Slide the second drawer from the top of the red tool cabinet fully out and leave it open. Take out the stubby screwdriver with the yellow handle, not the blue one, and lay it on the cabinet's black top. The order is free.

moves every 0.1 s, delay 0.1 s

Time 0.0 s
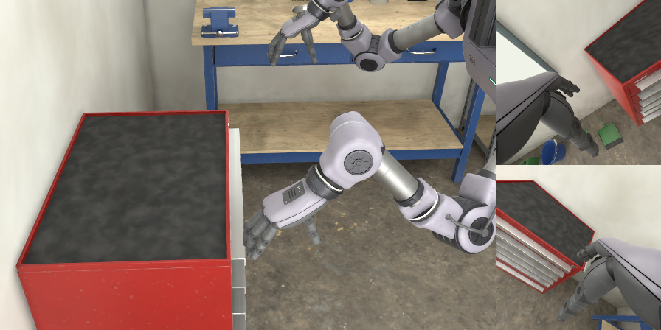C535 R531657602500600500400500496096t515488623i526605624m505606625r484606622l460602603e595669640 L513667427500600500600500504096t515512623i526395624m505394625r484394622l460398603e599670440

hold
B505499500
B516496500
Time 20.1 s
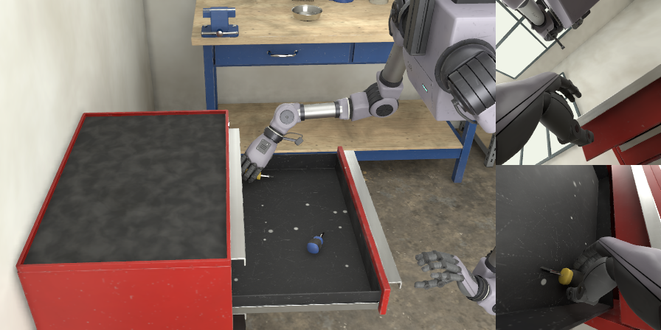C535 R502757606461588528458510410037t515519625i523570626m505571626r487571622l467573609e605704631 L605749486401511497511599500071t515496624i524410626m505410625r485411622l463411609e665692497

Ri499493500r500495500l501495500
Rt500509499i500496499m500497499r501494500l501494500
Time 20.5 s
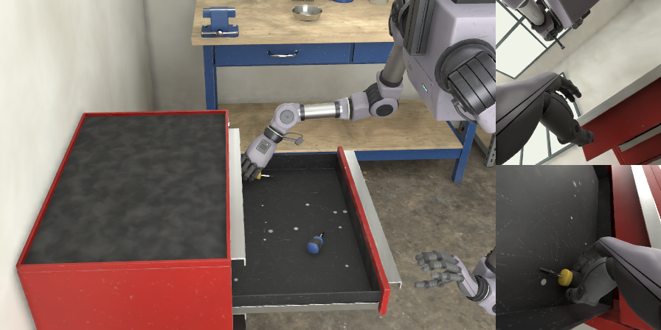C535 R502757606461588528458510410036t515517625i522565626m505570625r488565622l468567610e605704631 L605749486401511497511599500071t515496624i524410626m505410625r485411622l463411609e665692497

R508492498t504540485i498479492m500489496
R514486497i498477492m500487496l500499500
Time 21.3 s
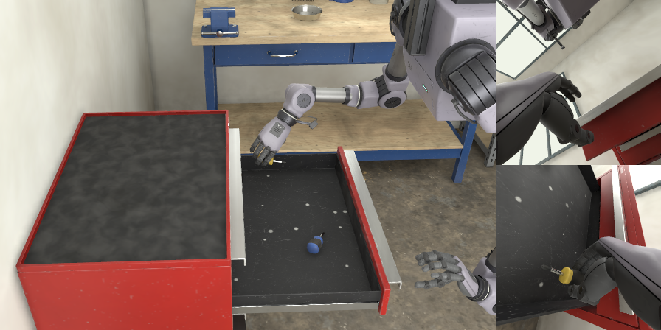C535 R512739604461588528458510410030t514524624i522567626m505571626r488561622l469562609e613700641 L605749486401511497511599500071t515496624i524410626m505410625r485411622l463411609e665692497

R492450503
R490451503
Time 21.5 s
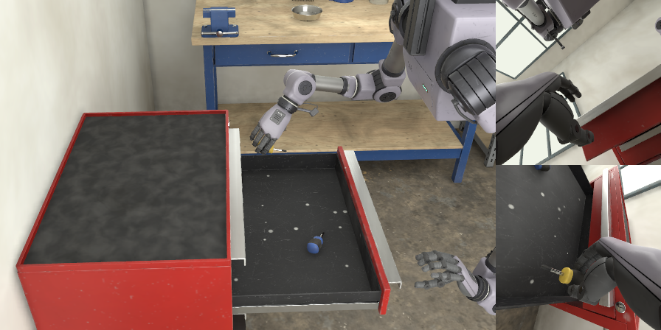C535 R512728605461588528458510410030t514524624i522567626m505571626r488561622l469562609e609697646 L605749486401511497511599500071t515496624i524410626m505410625r485411622l463411609e665692497

R489450502
R487451502
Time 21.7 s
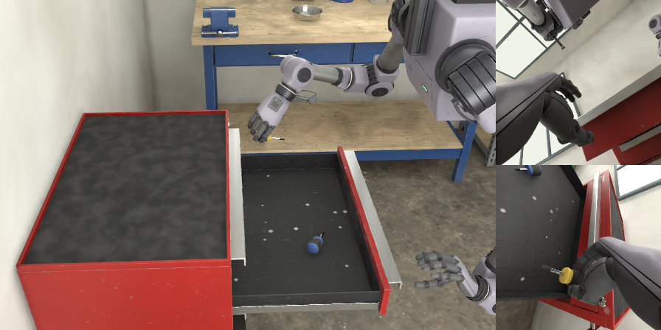C535 R510717606461588528458510410030t514524624i522567626m505571626r488561622l469562609e603694650 L605749486401511497511599500071t515496624i524410626m505410625r485411622l463411609e665692497

R486453501
R485463500
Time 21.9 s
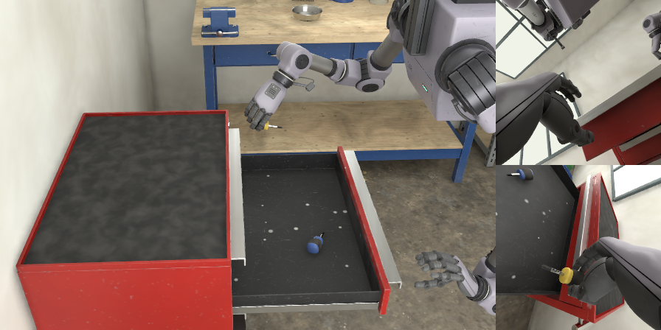C535 R507707606461588528458510410030t514524624i522567626m505571626r488561622l469562609e596692652 L605749486401511497511599500071t515496624i524410626m505410625r485411622l463411609e665692497

R485474500
R490486499t506536486
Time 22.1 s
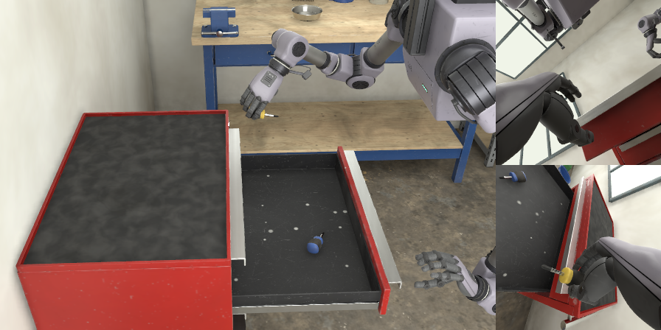C535 R504698606461588528458510410030t514524624i522567626m505571626r488561622l469562609e589690652 L605749486401511497511599500071t515496624i524410626m505410625r485411622l463411609e665692497

hold
hold
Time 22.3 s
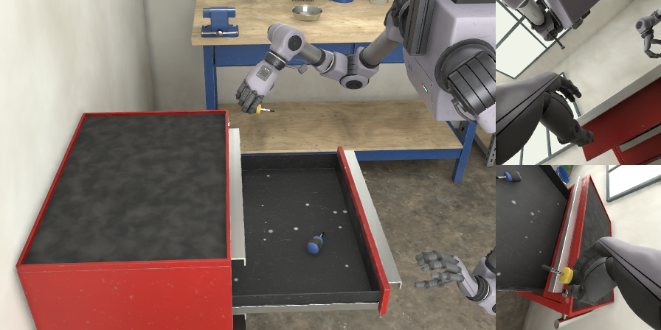C535 R501695606461588528458510410030t514524624i522567626m505571626r488561622l469562609e585689651 L605749486401511497511599500071t515496624i524410626m505410625r485411622l463411609e665692497

hold
R487498500
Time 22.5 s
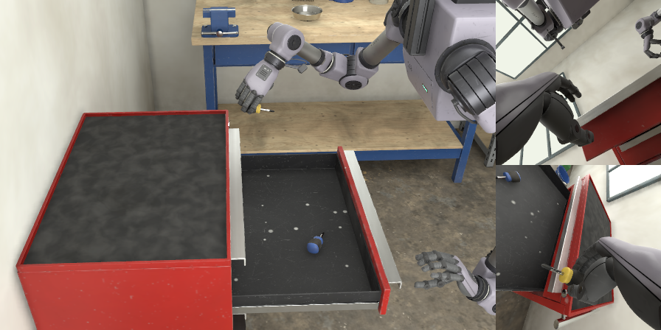C535 R502695606461588528458510410030t515524624i522567626m505570626r488561622l469562609e585689651 L605749486401511497511599500071t515496624i524410626m505410625r485411622l463411609e665692497

R472495499
R458493497
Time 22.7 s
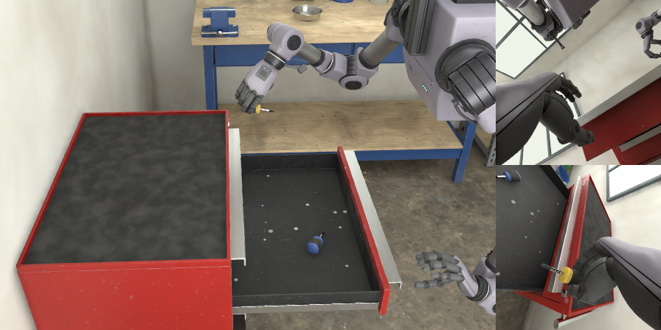C535 R500695606461588528458510410030t515523624i522567626m505570626r488561622l469562609e584690650 L606749486401511497511599500071t515496624i524410626m505410625r485411622l463411609e665692497

R451493496
R447495496501500500500
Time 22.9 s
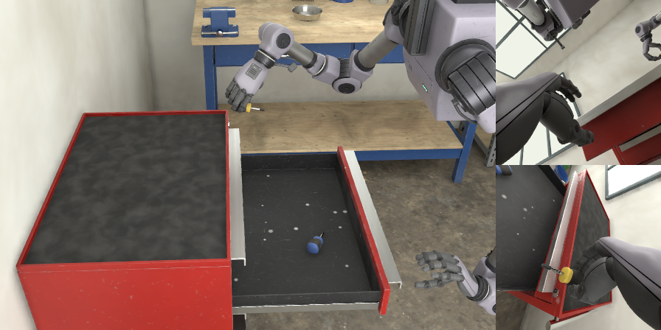C535 R492694606461588528458510410030t515523624i522567626m505570626r488561622l469562609e577690644 L605749486401511497511599500071t515496624i524410626m505410625r485411622l463411609e665692497

R448498495
R446501494
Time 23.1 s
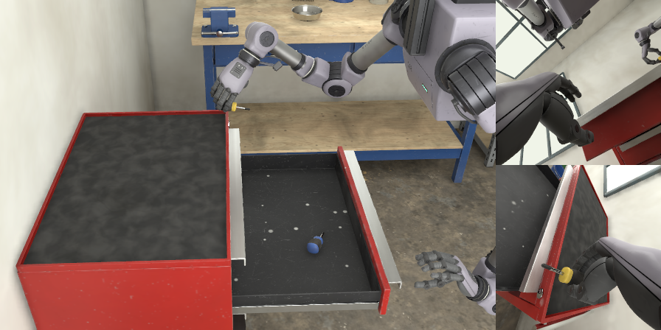C535 R477692605462588528458511410030t515523624i522567626m505570626r488561622l469562609e564688633 L605749486401511497511599500071t515496624i524410626m505410625r485411622l463411609e665692497

R448504494
R449510495
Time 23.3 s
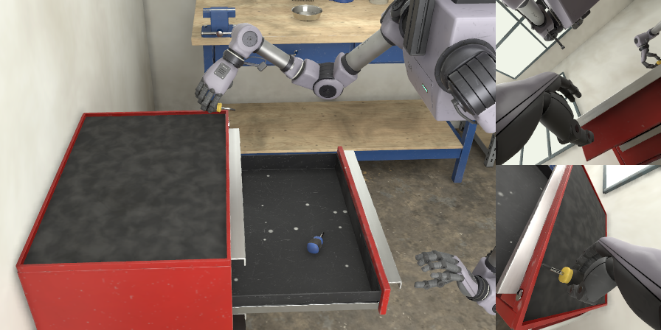C535 R469693604462588528458511410030t515523624i522567626m505570626r488561622l469562609e560687630 L605749486401511497511599500071t515496624i524410626m505410625r485411622l463411609e665692497

R454517495
R468523496
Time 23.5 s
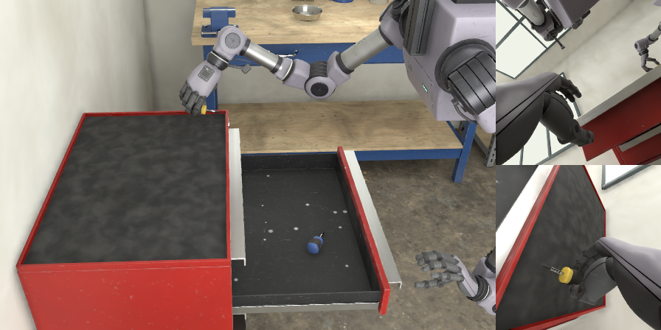C535 R458694603462588528458511410030t515524624i522567626m505570626r488561622l469562609e553683625 L605749486401511497511599500071t515496624i524410626m505410625r485411622l463411609e665692497

R483526498
R494522500
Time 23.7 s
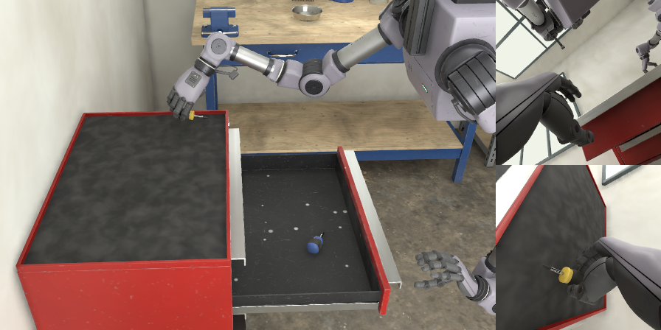C535 R450699601462588528458511410030t515524624i522567626m505570626r488561622l469562609e549680622 L605749486401511497511599500071t515496624i524410626m505410625r485411622l463411609e665692497

R499517500
R499510500
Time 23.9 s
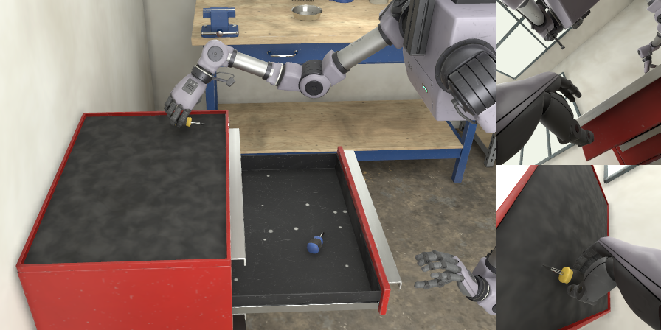C535 R449704601462588529458511410030t515523624i522567626m505570626r488561622l469562609e550681621 L605749486401511497511599500071t515496624i524410626m505410625r485411622l463411609e665692497

R500507500
R500503501
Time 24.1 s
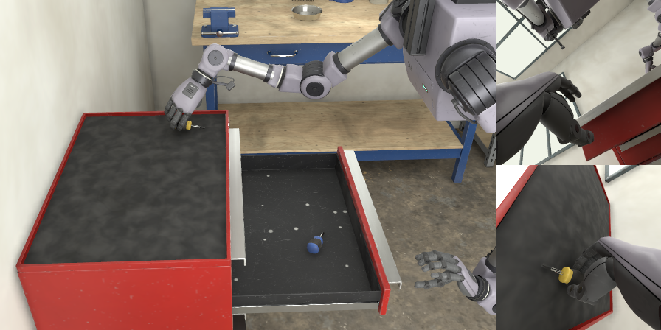C535 R449706601462588529458511410030t515523624i522567626m505570626r488561622l469562609e550682621 L605749486401511497511599500071t515496624i524410626m505410625r485411622l463411609e665692497

hold
hold
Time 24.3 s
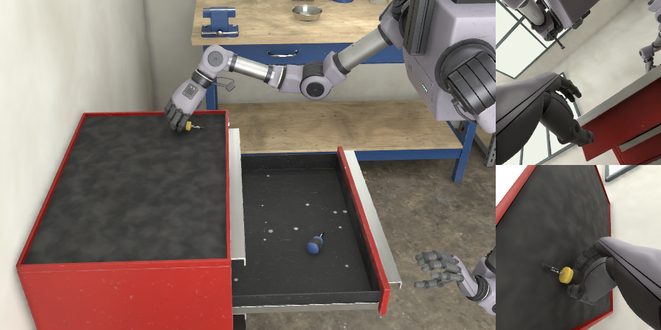C535 R449707601461588529458510410030t515523624i522567626m505570625r488561622l469562609e550682621 L605749486401511497511599500071t515496624i524410626m505410625r485411622l463411609e665692497

Rt502519495i499487496m500492497
R501501500t500501500i500499500m500499500
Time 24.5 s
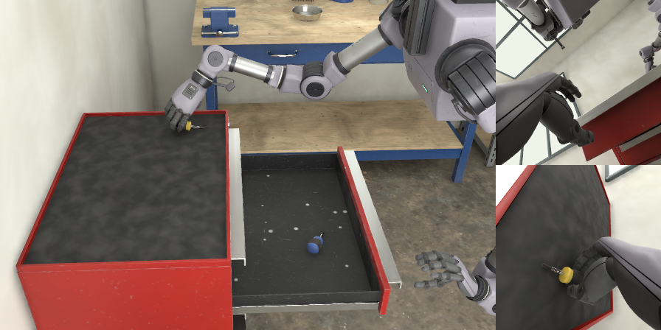C535 R449707601461588528458510410030t515523624i522567626m505570625r488561622l469562609e550682621 L605749486401511497511599500071t515496624i524410626m505410625r485411622l463411609e665692497

R501500500t500499500i500501500m500501500r500501500l500501500
hold
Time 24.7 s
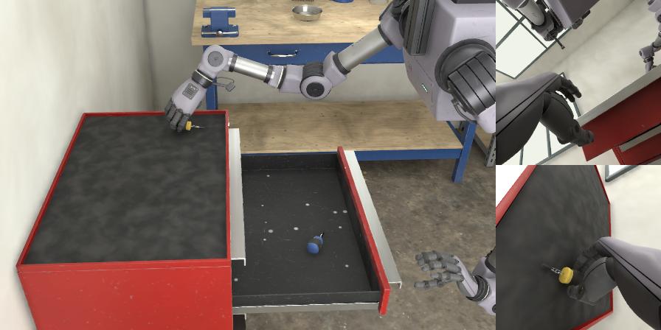C535 R449707601461588529458511410034t515521624i522568626m505571626r488561622l469562609e550682621 L605749486401511497511599500071t515496624i524410626m505410625r485411622l463411609e665692497

Rt500500499i500501500m500501500r500502500l500502500
Rm500501500r500502500l500502500
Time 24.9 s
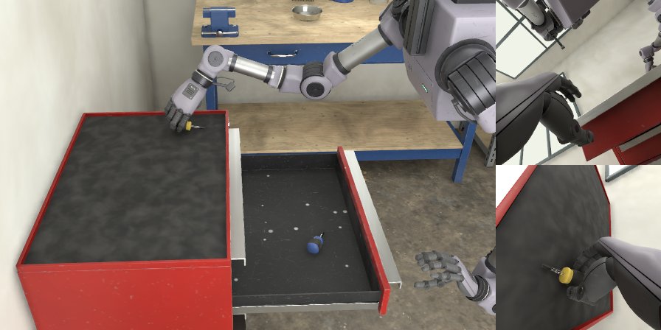C535 R449707601461588529458511410035t515521624i522569626m505572626r488562622l469562609e550682621 L605749486401511497511599500071t515496624i524410626m505410625r485411622l463411609e665692497

R502494500t500496500i500505500m500505500r500505500l499505500
R505485499t500493500i501509499m500509499r499510500l498509500
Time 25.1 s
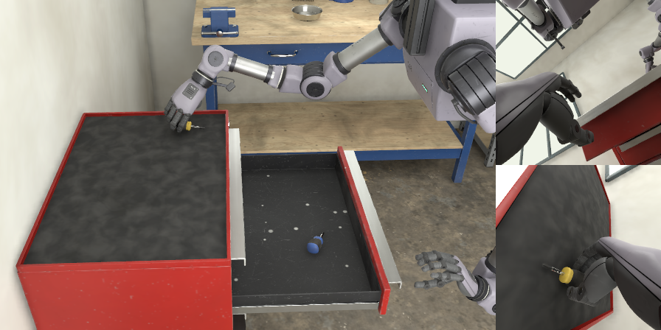C535 R449707601461588529458511410036t515520624i523570626m505573626r488563622l468564610e550682621 L605749486401511497511599500071t515496624i524410626m505410625r485411622l463411609e665692497

R513472498t500492500i501510499m500510499r499514500l497512500
R522463498t500492501i501510500m500510500r499512500l497516500
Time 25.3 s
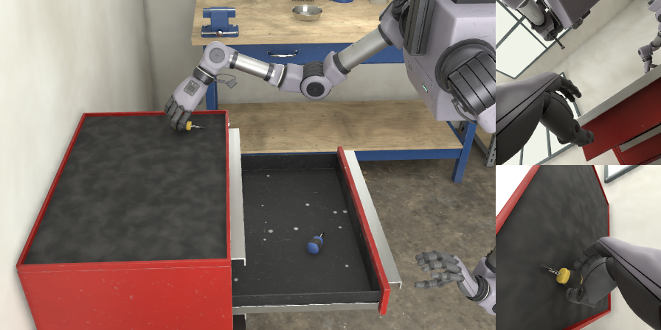C535 R450703601461588529458511410046t515516624i523576625m505579625r487570622l467570610e550682621 L605749486401511497511599500071t515496624i524410626m505410625r485411622l463411609e665692497

R530462501t500491500i501509500m500509500r499513500l497515500
R534466503t500492500i501509500m500508500r499513500l497512499
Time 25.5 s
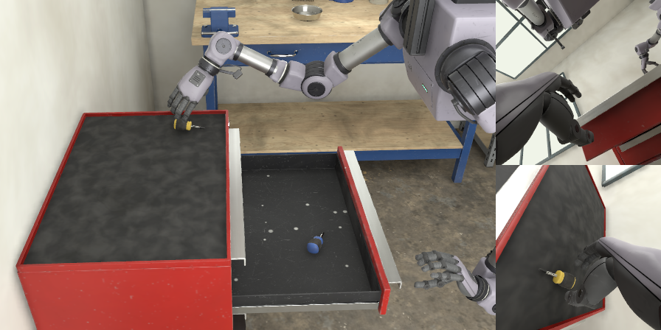C535 R456695601461588529458510410058t515511624i524582626m505585625r486578622l465580610e551682622 L605749486401511497511599500071t515496624i524410626m505410625r485411622l463411609e665692497

R531474504
R523483503m500501500
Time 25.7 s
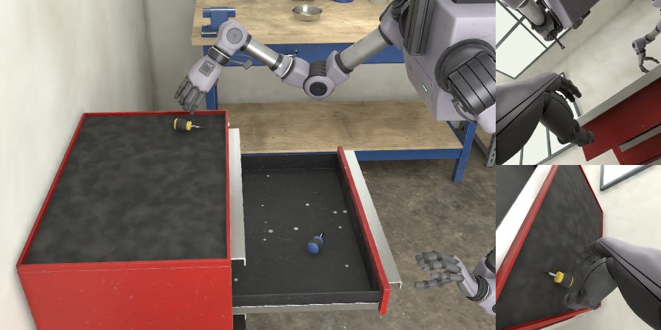C535 R463688601461587529458510410068t515506624i524588625m505590625r486587622l463588609e554683626 L605749486401511497511599500071t515496624i524410626m505410625r485411622l463411609e665692497

R512491501m500499500
hold
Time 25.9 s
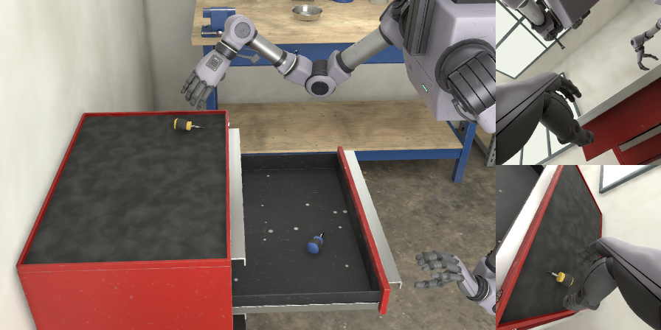C535 R467685602461587529458511410070t515505624i524589625m505591625r485589622l463589609e555684628 L605749486401511497511599500071t515496624i524410626m505410625r485411622l463411609e665692497

hold
R500500500
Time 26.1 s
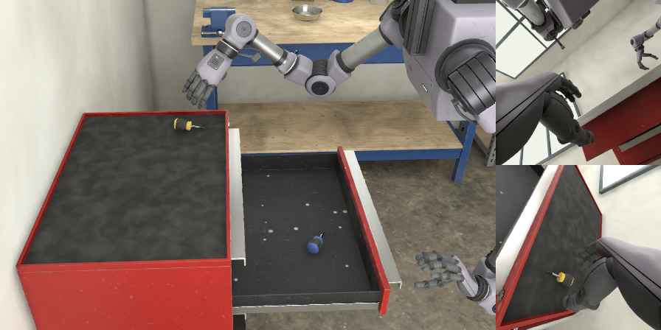C535 R468684602461588529458511410070t515504624i524589625m505590625r485589622l463589609e555684629 L605749486401511497511599500071t515496624i524410626m505410625r485411622l463411609e665692497

hold
hold
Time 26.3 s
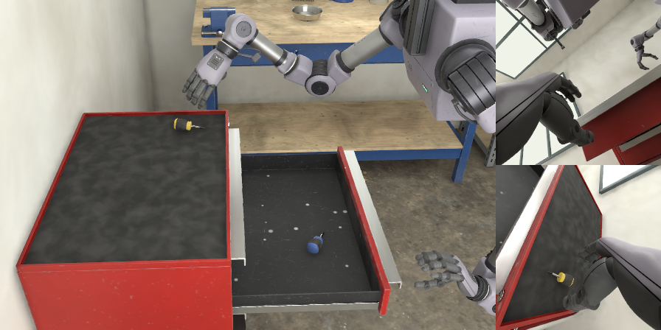C535 R468684602461588529458511410070t515504624i524589625m505590625r485589622l463589609e555684629 L605749486401511497511599500071t515496624i524410626m505410625r485411622l463411609e665692497

hold
hold
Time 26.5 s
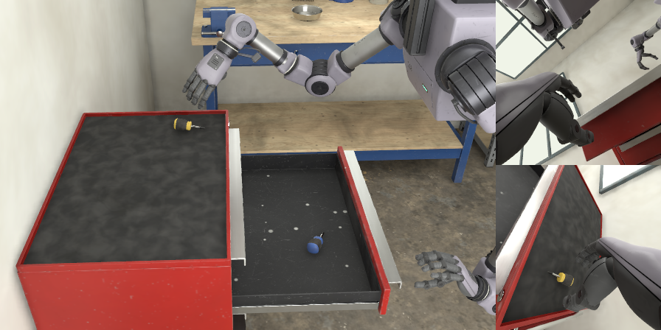C535 R468684602461588529458511410070t515504624i524589625m505590625r485589622l463589609e555684629 L605749486401511497511599500071t515496624i524410626m505410625r485411622l463411609e665692497

hold
hold
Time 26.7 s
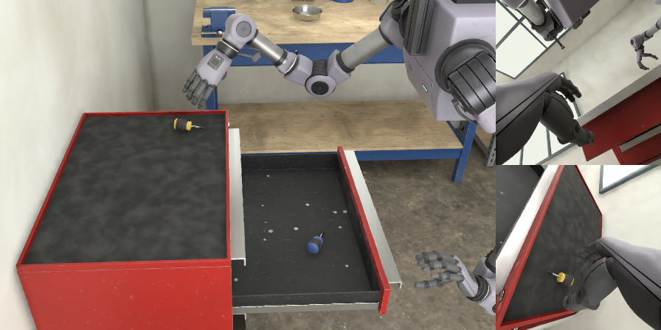C535 R468684602461588529458511410070t515504624i524589625m505590625r485589622l463589609e555684629 L605749486401511497511599500071t515496624i524410626m505410625r485411622l463411609e665692497

done
